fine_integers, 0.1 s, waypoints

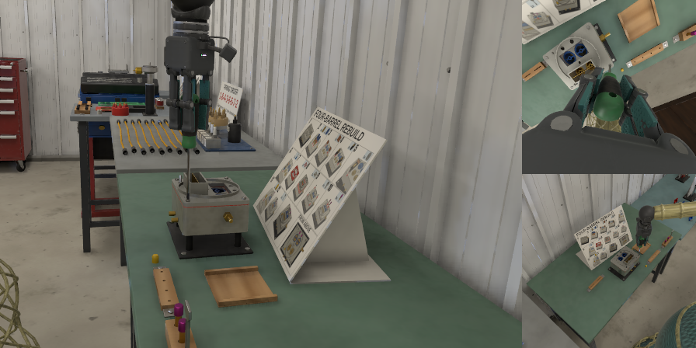R 671 8 267, 0 -1 -100, -27 -96 1, 30. Base. Camera 1010 -857 413, -21 94 -26, 97 24 6
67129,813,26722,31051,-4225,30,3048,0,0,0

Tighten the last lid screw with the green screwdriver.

67515,911,26495,26204,-17190,-29,0,4,3,-1
